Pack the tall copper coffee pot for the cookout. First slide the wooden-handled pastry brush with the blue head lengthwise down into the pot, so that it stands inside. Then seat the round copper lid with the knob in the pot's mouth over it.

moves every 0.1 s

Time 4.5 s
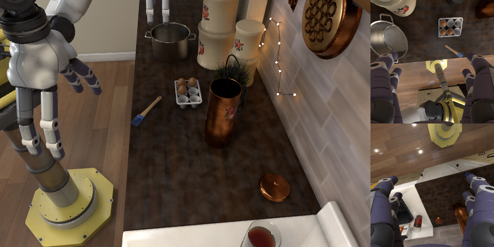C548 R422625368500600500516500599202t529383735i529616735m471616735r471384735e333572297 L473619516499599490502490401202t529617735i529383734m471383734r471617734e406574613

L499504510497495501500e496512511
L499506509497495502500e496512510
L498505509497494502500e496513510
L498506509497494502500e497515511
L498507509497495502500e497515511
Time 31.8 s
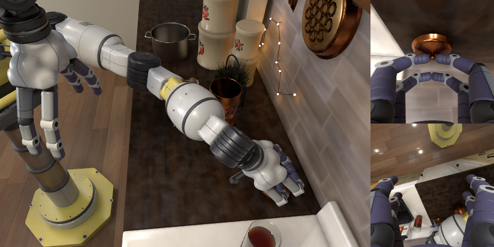C548 R422625368500600500516500599202t529383735i529616735m471616735r471384735e333572297 L587694362568572514480500598014t529520710i529480710m471488710r471509710e461646445

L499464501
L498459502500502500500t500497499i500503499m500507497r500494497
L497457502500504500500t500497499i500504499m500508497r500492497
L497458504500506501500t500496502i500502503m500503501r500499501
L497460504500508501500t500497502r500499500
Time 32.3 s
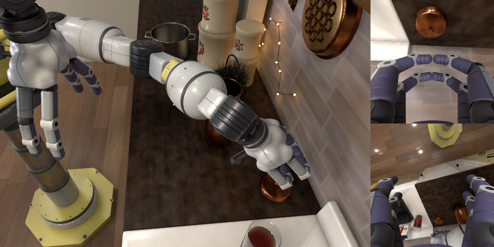C548 R422625368500600500516500599202t529383735i529616735m471616735r471384735e333572297 L586670363569572509487500599001t529514710i529487709m471488711r471510712e464636451

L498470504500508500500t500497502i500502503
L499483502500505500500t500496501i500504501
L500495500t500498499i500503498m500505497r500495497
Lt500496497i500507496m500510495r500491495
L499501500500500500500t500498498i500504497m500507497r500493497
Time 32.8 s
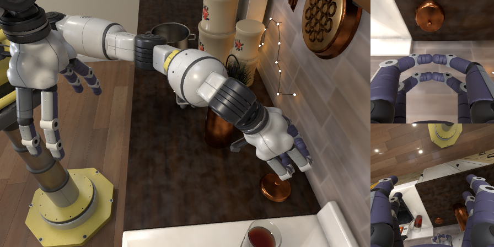C548 R422625368500600500516500599202t529383735i529616735m471616735r471384735e333572297 L585664364569572505494500600000t529511710i529489710m471489711r471510711e467633457

Lt500499500i500502499m500504498r500496498
Lm500503498r500497498
hold
L500502500t500500499i500501499m500502498r500498498
L501507499t500506500i500495500m500495499r500505499
